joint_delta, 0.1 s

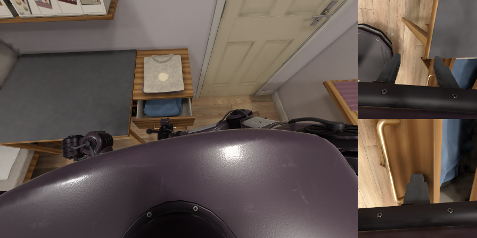R joints 32 14 -103 77 29 -68 -7, 416 9 112, 65 -9 -76, 75 -10 65, 0. L joints -23 -9 7 128 77 -89 -5, 307 303 260, 26 -3 -97, 96 -12 26, 55. Torso joints 837. Base. Camera 109 -12 881, 38 -8 -92, -20 -98 0

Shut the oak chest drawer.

R503495517478486516498500 L500500500500500500500500 B500500500
